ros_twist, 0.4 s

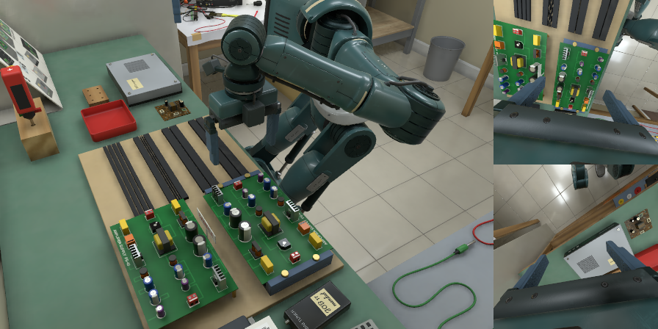R 401 -229 208, 0 0 -100, 0 100 0, 110. L 290 470 199, 1 0 -100, -93 -36 -1, 110. Base. Camera 371 1035 656, -12 -74 -66, -99 15 0

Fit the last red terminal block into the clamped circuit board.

right_twist: {linear: {x: 0.000, y: 0.000, z: 0.000}, angular: {x: 0.00, y: 0.00, z: 0.00}}
right_gripper: {position: 0.110}
left_twist: {linear: {x: 0.000, y: 0.002, z: 0.003}, angular: {x: 0.00, y: 0.00, z: 0.00}}
left_gripper: {position: 0.110}
cmd_vel: {linear: {x: 0.000, y: 0.000}, angular: {z: 0.000}}
